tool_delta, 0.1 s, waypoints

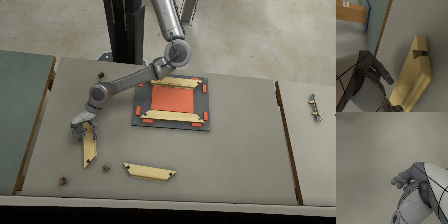R -508 398 482, 54 -17 -82, -84 -2 -55, 104, tips 9 -10 133, 25 112 135, 7 113 135, -11 113 131. L -228 920 251, 18 75 -64, 98 -8 18, 29, tips 13 -19 134, 17 -82 135, 7 -47 80, -11 -44 71. Base. Camera 955, 13 91 39, 99 -14 0

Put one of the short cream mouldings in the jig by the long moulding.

R500500500500500500500i500500500m500500500r500500500 L511499512500500499501t500500500i500500500m500500500r500500500 B500500500
